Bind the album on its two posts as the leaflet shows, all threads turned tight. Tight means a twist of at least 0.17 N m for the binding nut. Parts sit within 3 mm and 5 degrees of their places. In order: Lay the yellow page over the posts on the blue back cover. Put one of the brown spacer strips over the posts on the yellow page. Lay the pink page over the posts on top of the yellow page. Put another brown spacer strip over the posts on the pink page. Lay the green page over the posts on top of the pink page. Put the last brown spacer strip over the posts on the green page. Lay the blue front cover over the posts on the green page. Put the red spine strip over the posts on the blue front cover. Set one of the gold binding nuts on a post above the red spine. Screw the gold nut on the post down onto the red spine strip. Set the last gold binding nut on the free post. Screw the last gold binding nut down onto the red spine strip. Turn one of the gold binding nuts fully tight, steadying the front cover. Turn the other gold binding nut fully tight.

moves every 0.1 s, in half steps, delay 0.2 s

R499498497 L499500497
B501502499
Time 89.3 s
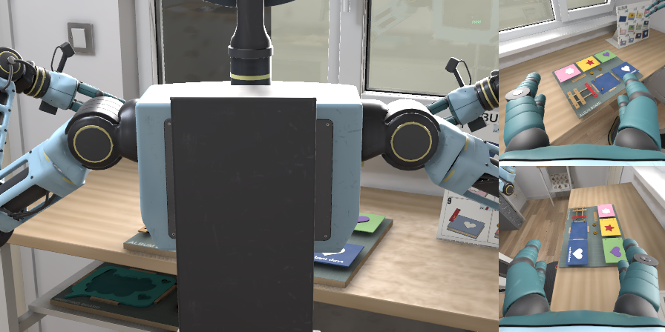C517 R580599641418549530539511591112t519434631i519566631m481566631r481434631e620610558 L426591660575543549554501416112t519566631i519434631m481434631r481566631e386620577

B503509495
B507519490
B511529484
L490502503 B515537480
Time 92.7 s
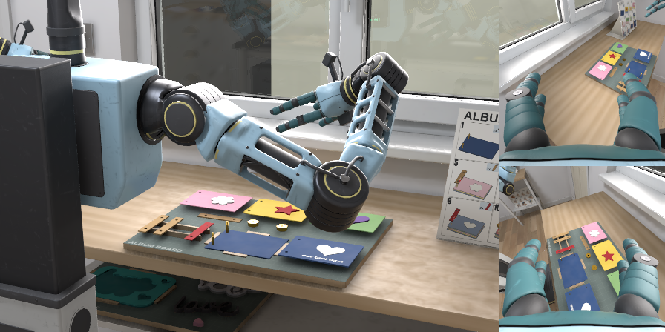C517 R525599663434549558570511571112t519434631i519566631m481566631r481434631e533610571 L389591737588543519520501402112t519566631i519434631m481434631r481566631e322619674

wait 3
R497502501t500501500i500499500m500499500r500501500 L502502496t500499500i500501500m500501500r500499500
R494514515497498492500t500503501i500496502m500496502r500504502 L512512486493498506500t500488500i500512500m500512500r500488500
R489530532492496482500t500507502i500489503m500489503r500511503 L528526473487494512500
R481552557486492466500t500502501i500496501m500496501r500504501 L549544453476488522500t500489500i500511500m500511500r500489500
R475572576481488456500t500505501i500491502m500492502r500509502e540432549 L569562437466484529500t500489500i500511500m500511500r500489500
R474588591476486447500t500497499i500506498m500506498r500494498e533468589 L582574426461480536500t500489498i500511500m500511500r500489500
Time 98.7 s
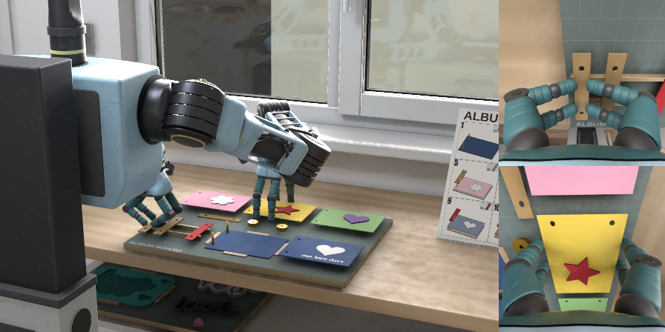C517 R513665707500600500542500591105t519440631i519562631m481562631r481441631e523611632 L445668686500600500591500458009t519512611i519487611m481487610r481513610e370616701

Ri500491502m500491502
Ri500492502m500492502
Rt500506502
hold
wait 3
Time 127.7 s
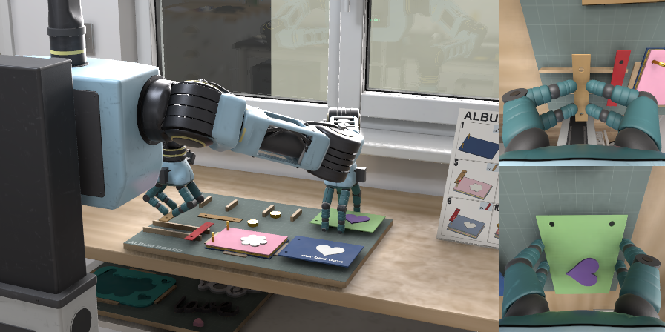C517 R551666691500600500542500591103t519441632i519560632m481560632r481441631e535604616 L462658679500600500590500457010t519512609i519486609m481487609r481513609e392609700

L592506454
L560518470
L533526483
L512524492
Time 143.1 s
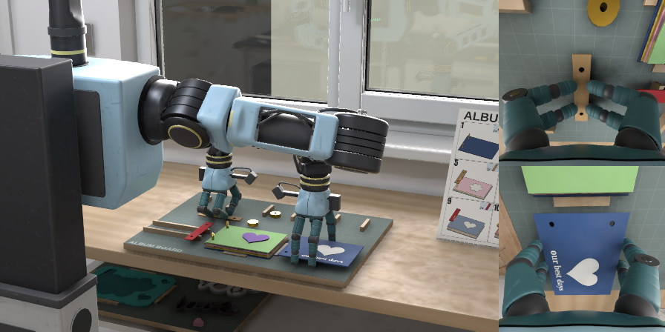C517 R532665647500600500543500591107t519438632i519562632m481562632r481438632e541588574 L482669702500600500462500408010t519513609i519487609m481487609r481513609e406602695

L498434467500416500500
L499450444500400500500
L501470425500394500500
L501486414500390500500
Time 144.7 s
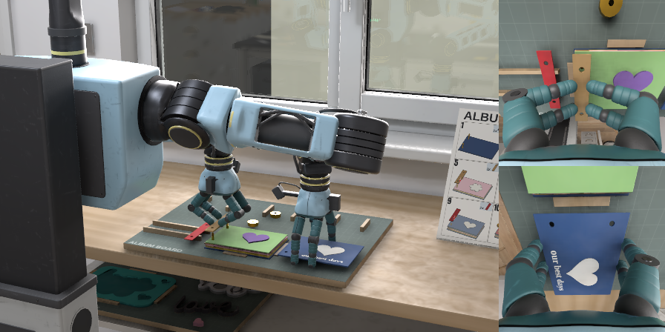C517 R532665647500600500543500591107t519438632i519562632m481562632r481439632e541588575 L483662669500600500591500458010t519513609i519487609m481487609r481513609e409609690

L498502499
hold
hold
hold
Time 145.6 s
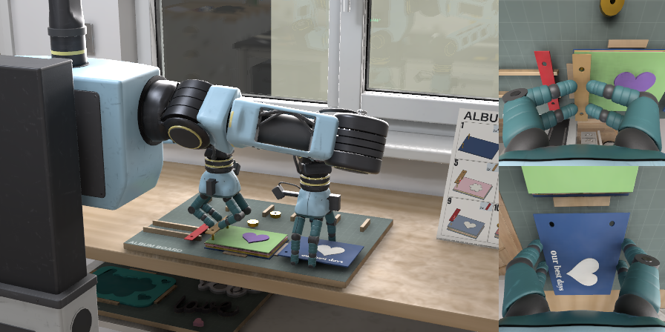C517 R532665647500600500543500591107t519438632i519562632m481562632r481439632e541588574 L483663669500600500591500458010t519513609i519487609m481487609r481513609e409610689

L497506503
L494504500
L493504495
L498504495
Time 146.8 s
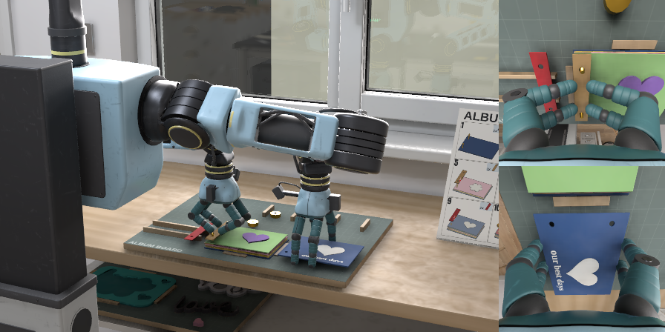C517 R532665647500600500543500591107t519438632i519562632m481562632r481439632e541588574 L483667670500600500591500459010t519513609i519487609m481487609r481513609e408611689

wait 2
Lt500499499i500502499m500502499r500498499
Lt500501500i500501500m500501500r500501500
Lt500502500i500498500m500498500r500502500
Lt500505500i500495500m500495500r500505500
Lt500508500i500491500m500491500r500508500
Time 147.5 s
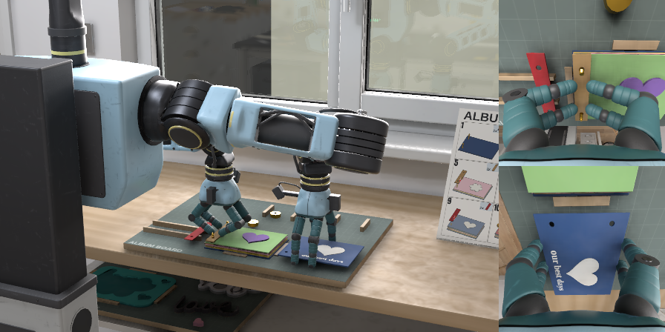C517 R532665647500600500543500591107t519438632i519562632m481562632r481439632e541588574 L483667670500600500591500459010t519513609i519487609m481487609r481513609e408611689

hold
Lr500505500
hold
hold
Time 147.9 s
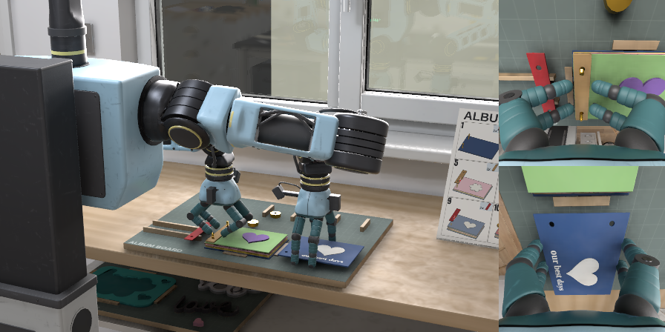C517 R532665647500600500543500591107t519438632i519562632m481562632r481439632e541588574 L483667670500600500591500459025t519521609i519479609m481479609r481520609e408611689

hold
R498492499m500491503r500507502
R498482499
R496468500 L496486498
R491452501 L496462498
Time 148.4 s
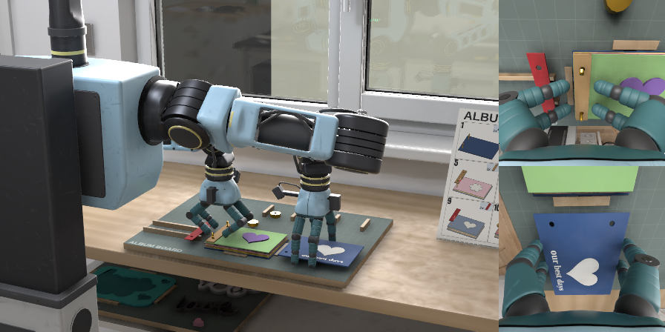C517 R532665647500600500543500591107t519438631i519562632m481562632r481438632e541588574 L483667670500600500591500459027t519521609i519478609m481478609r481522609e408611689

R470446509 L488430504
R440450525500498500500 L475400509
R405464541 L442402526
R378478554 L402432544e420476564
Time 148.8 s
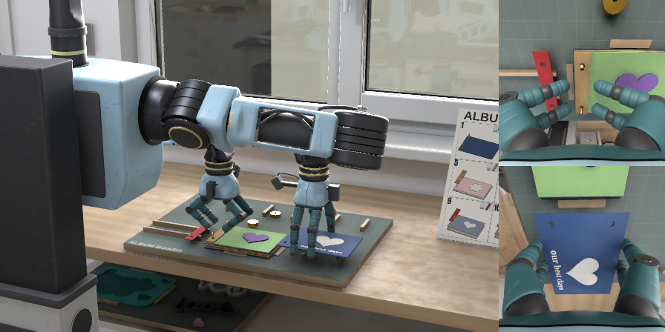C517 R530658648500600500543500591107t519438631i519562632m481562632r481438632e541587575 L482660670500600500591500458027t519521609i519478609m481478609r481522609e408608691

R367488560 L378468556e395484567
R363494561 L378492554
R376500555502498501500 L405508541501502503500
R396506544 L438522524
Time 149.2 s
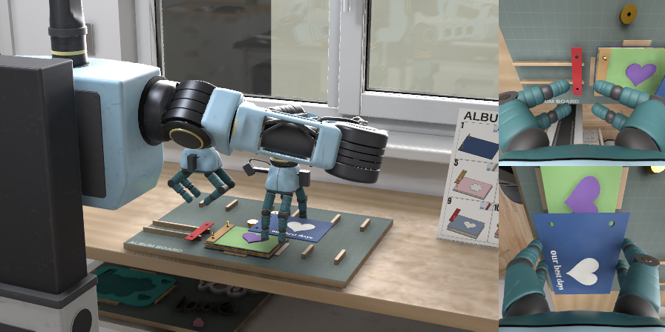C517 R511655657500600500542500591107t519438631i519562632m481562632r481438632e541599589 L468650676501600500591499458027t519521609i519478609m481478609r481522609e393605701

R427514531 L467526512
R456522517 L486522503499500502500
R477524508
R490520503
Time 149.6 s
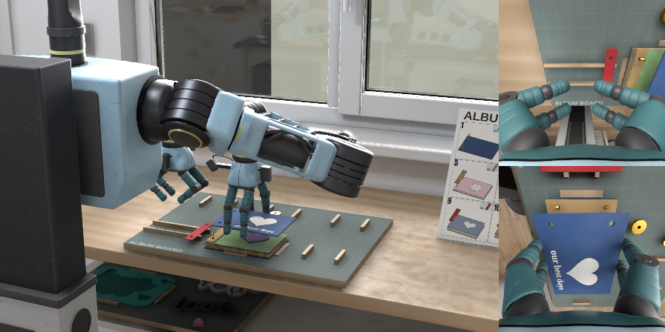C517 R495656664500600500541500591107t519438631i519562632m481562632r481438632e537608601 L458653681500600500591500458027t519521609i519478609m481478609r481522609e385606704

hold
R498506499
hold
hold
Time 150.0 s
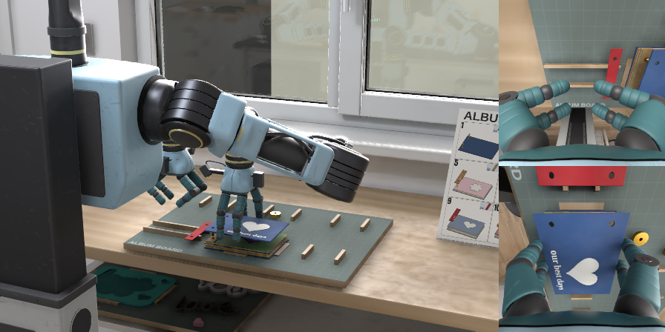C517 R494659665500600500541500591107t519438631i519562632m481562632r481438632e537609602 L458654681500600500591500458027t519521609i519478609m481478609r481522609e385606703

Rm500492502
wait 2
R497502497499500497500
R497506497
R496508498
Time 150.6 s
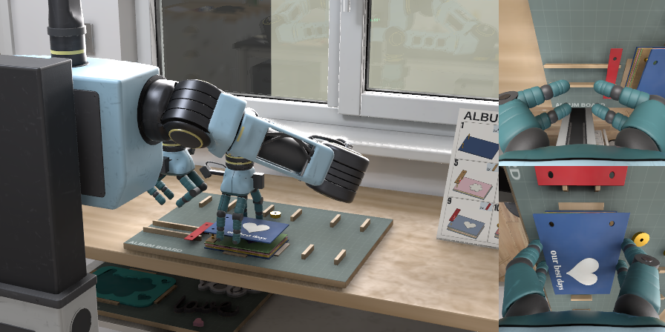C517 R494659665500600500541500591107t519438631i519562632m481562632r481438632e537609602 L458654681500600500591500458027t519521609i519478609m481478609r481522609e385606703

R498508499
R497506501
R497504503
R496504500501500498500
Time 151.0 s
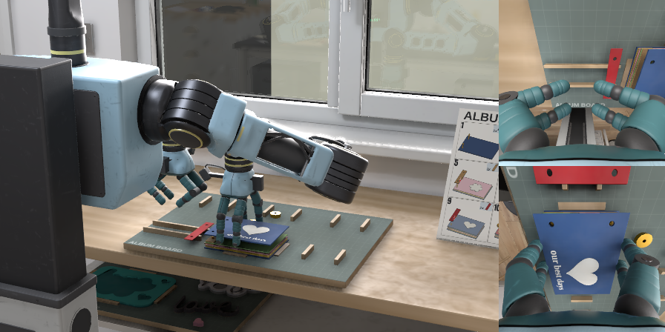C517 R494661665500600500541500591107t519438631i519562632m481562632r481438632e536610602 L458654681500600500591500458027t519521609i519478609m481478609r481522609e385606703

R495502496
R499502493
R502502494
R501504498
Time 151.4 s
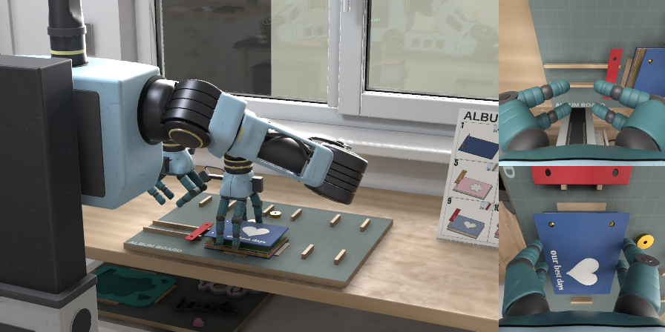C517 R493662664501600500541499591107t519438631i519562632m481562632r481438632e536610602 L458654681500600500591500458027t519521609i519478609m481478609r481522609e385606703

R497504501
R497508501
R497510501
R498508499
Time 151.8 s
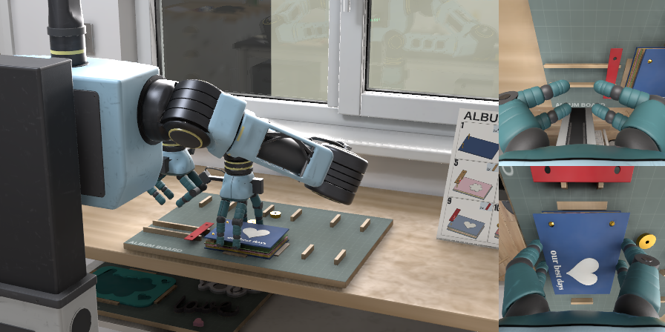C517 R494663665501600500541499591107t519438631i519562632m481562632r481438632e536610602 L458654681500600500591500458027t519521609i519478609m481478609r481522609e385606703

hold
hold
hold
Ri500494502m500495502r500505502
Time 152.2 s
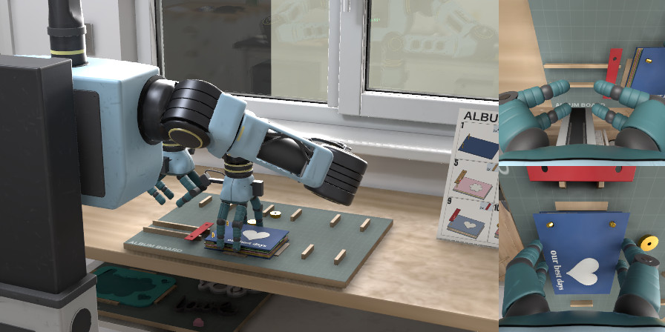C517 R494664665501600500541499591108t519438632i519562632m481562632r481438632e536610602 L458654681500600500591500458027t519521609i519478609m481478609r481522609e385606703

Rt500501501i500498501m500498501r500502501
Rt500499500i500501500m500501500r500499500
Rt500497500i500502500m500501500r500497500
hold
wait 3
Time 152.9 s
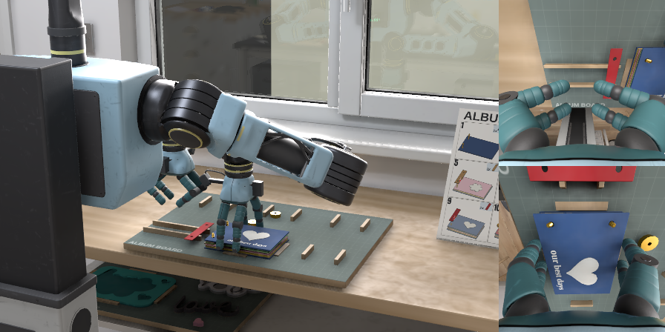C517 R494664665501600500541499591112t519435632i519565631m481564632r481435632e536610601 L458654681500600500591500458027t519521609i519478609m481478609r481522609e385606703

R498496499500504500500
R498478499500516500500
R498458499499532502500
R498442504501560503500t500499500i500501500m500501500
R503438510501586503500r500499500
R509446525498606504500m500502500
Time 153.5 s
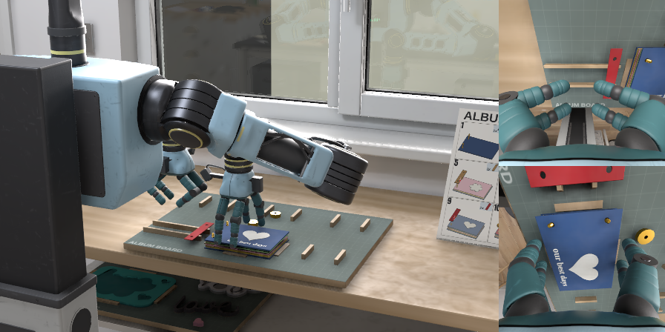C517 R494659665500600500554500584112t519435631i519565631m481564632r481435632e536610602 L458654681500600500591500458027t519521609i519478609m481478609r481522609e385606703

R515460538498612504500m500501500 L501500498
R520476551498614504500m500501500 L514500493
R523488559498614504500m500500499 L530500484
R524494562497616503500e485506541 L551498476
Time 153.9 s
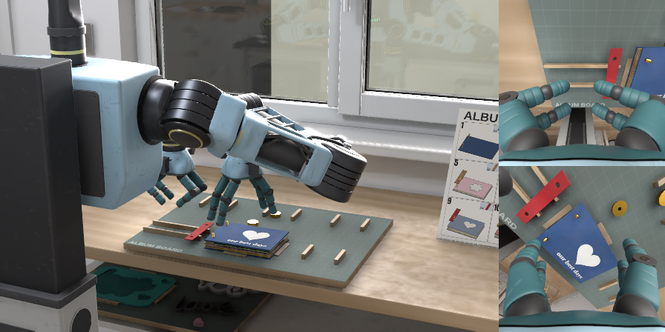C517 R496652670498600500592502539112t519434631i519566631m481566632r481434632e536610606 L459654681500600500591500458027t519521609i519478609m481478609r481522609e386606703

R524498562497616503500e489496543 L562500469
R524498562497616503500e489494543 L560512470
R524498562497614503500 L547524476
R524498562495616502500r500499499 L528532484t500501500
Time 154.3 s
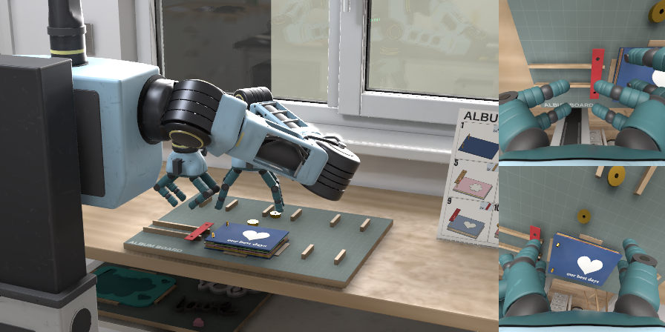C517 R500651680496600499597504475112t519434631i519566631m481566631r481435632e533610613 L468654677500600500591500458027t519521609i519478609m481478609r481522609e395606700

R522498563495614502500r500499499 L512530492
R522498563495616502500 L503520497
R522498563495612502500e481492546 L499512497501500498500
R523502561493604501500e481488546
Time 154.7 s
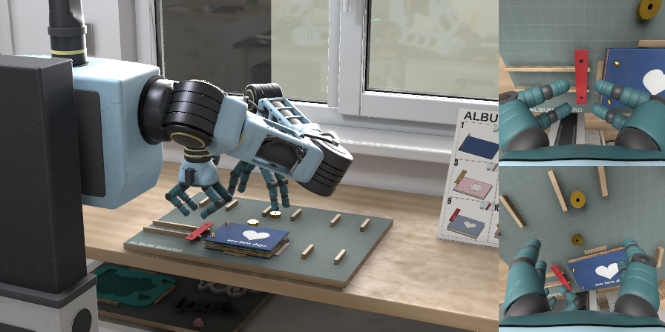C517 R505651691493600499562503421112t519434631i519566631m481566631r481434631e530611620 L471659675500600500591500458028t519522609i519478609m481478609r481522609e399607697

R522508557494590500500
R517516544496560498500 L498500499
R510524528
R504522512
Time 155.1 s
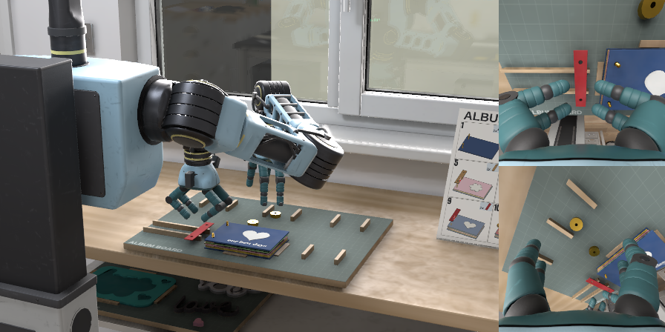C517 R508652700492600498514499401112t519434631i519566631m481566631r481434631e527610627 L472660675500600500591500458028t519522609i519478609m481478609r481522609e399608697

hold
R498506499
hold
hold
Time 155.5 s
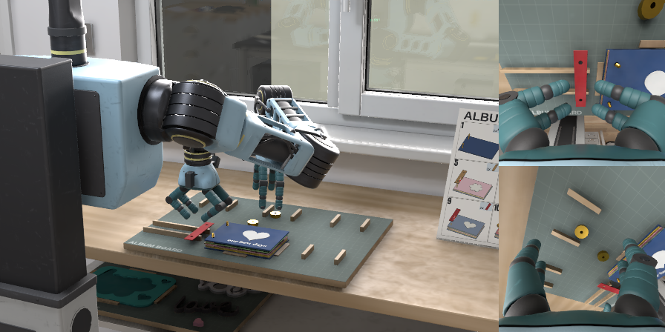C517 R509655702492600499509500400112t519434631i519566631m481566631r481434631e526610628 L472660675500600500591500458028t519522609i519478609m481478609r481522609e399608697

hold
R498512499502502501500t500506500i500494500m500494500r500506500 L496514500
R498522499t500512500i500488500m500488500r500512500 L496530500
R498524499m500488500r500512500 L495540502
R498514499500500500500t500510499i500490499m500488500r500511500 L496538500
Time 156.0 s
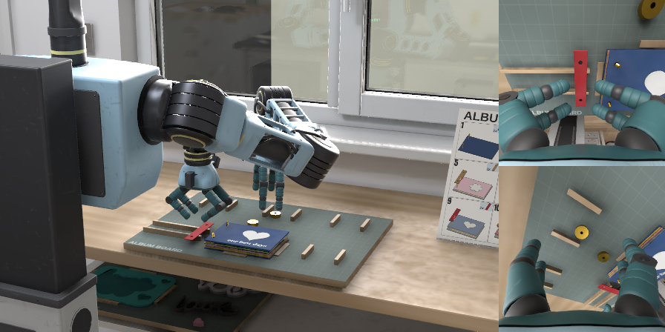C517 R509656702492600499509500400110t519437632i519563632m481563631r481436631e526611627 L472661675500600500591500458028t519522609i519478609m481478609r481522609e398608697

Rt500510500i500490500m500489500r500511500 L496532500
R496500498t500511500i500490500m500488500r500511500 L496522498
Rt500511500i500489500m500488500r500511500 L498514499
Rt500511500i500489500m500489500r500511500 L498506499
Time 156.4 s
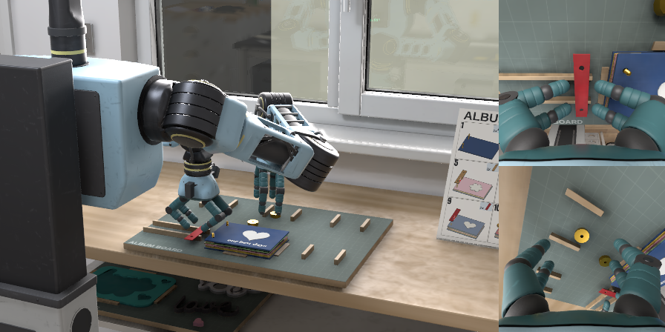C517 R509659702492600499509500400083t519451631i519550631m481549631r481450631e526612627 L471667675500600500591500458028t519522609i519478609m481478609r481522609e398610696

Rt500511500i500489500m500489500r500511500
Rt500511500i500489500m500488500r500511500
Rt500512500i500489500m500488500r500512500
Rt500505500i500488500m500490500r500512500 Li500500501m500500501
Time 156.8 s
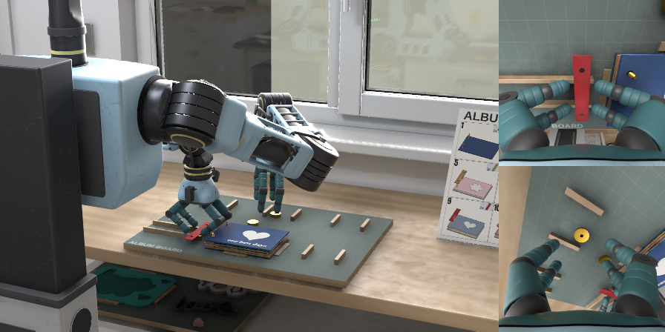C517 R509659702492600499509500400057t519464632i519538632m481536631r481462631e526612627 L471668675500600500591500458028t519522609i519478609m481478609r481522609e398611696

Rt500506500i500495500m500495500r500505500 Lt500497500i500503501m500503501r500497500
Ri500494500m500496500r500505500 Lt500495500i500505500m500504500r500495500
Rt500506499i500495499m500494499r500505499 Li500505500m500505500
Rt500501500i500497500m500498500r500503500 Lt500495500i500505500m500505500r500495500
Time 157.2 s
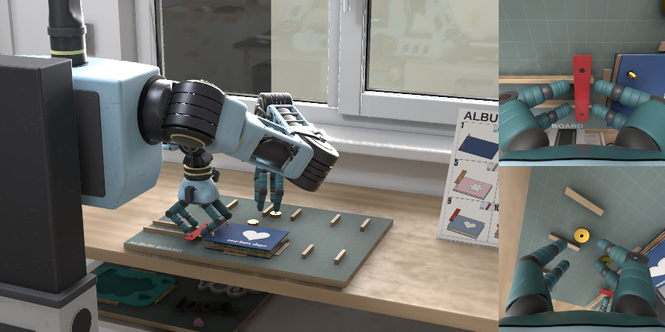C517 R509659702492600499509500400038t519473632i519528632m481526631r481473632e526612627 L471668675500600500591500458026t519521609i519479609m481479609r481521609e398610696

Lt500495500i500505500m500505500r500500501
Rt500499500 Li500505500m500505500r500501500
Rm500501500 Lt500495500i500505500m500505500r500501500
Lt500495501i500505501m500505501
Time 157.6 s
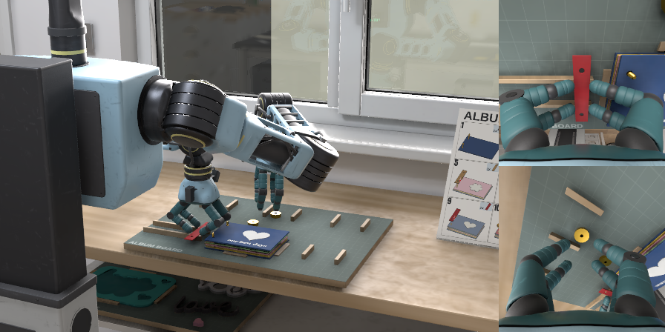C517 R509659702492600499509500400033t519476631i519525632m481523631r481476631e526612627 L471668675500600500591500458012t519514609i519486609m481485609r481517609e398611696

Lm500505501
Lt500499499i500501499m500501499r500498499
Lt500498497i500504496m500504496r500496498
Lt500497496i500505495r500495497
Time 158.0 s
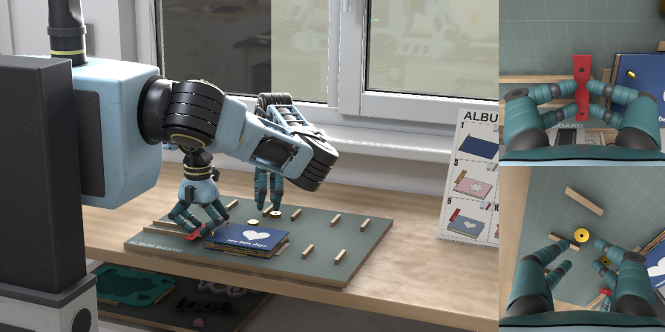C517 R509659702492600499509500400033t519476631i519525632m481524631r481476632e526612627 L471668675500600500591500458009t519513611i519487611m481488610r481518609e398610696

Li500505497m500504497
Lt500496498r500497499
hold
hold
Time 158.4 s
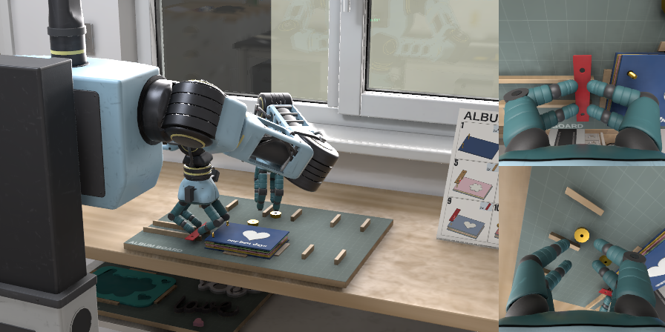C517 R509659702492600499509500400033t519476631i519525632m481524631r481476632e526612627 L471668675500600500591500458010t519513609i519488609m481488609r481513607e398611696

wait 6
R501512498 L498490499
R501524498 L498480499
R501530498 L499464497
R499528497 L504452495500502500500
R499522497 L523446486
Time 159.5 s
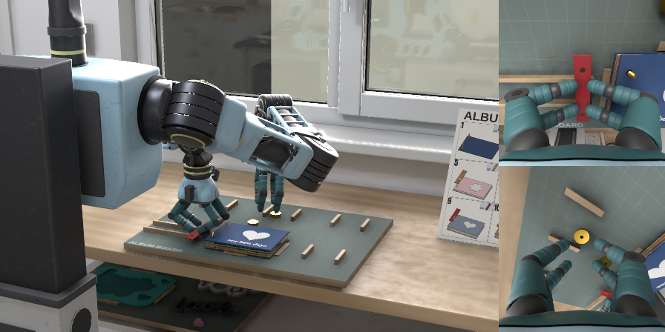C517 R510662702492600499509500400033t519476631i519525632m481524631r481476632e525612627 L471666675500600500591500458010t519514610i519488609m481489608r481512607e398610697

R498518499 L544450477
R498510499 L557470472501502498500
L557492472
L541512480
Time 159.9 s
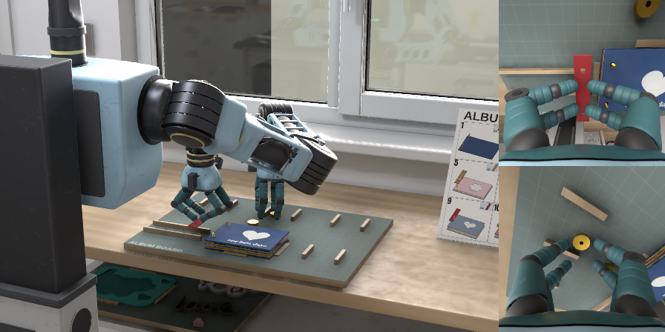C517 R510665702492600499509500400033t519476631i519525632m481524631r481476632e525613626 L477658672500600500590500457010t519514610i519488609m481489608r481512607e404606695

L522522488
Ri500500499 L509522495
L502516496
hold
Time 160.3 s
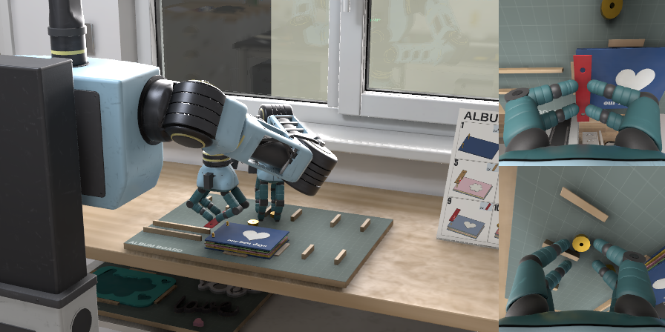C517 R510665702492600499509500400032t519476631i519524632m481524631r481476632e525613627 L482660670500600500590500457010t519514610i519488609m481489608r481512607e409606691

L496504498
hold
hold
hold
